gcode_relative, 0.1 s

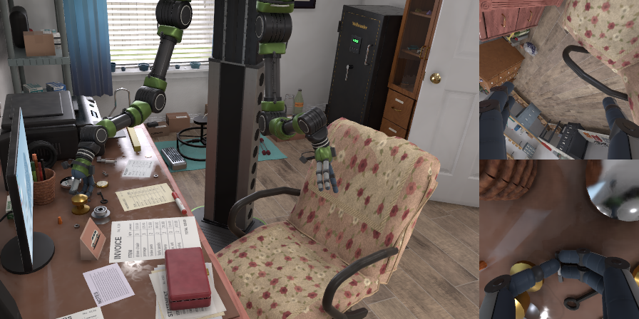R 716 -234 5, 20 3 -98, -97 -14 -20, 0, tips 0 -8 129, 12 8 130, -12 9 130. L 441 593 146, 49 42 -77, -87 15 -47, 126, tips 0 75 145, 12 -74 147, -12 -74 147. Camera 1788 780 882, -84 -32 -44, -39 92 6

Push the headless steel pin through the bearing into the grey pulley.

T1 G91 G1 X0.0 Y0.0 Z2.5
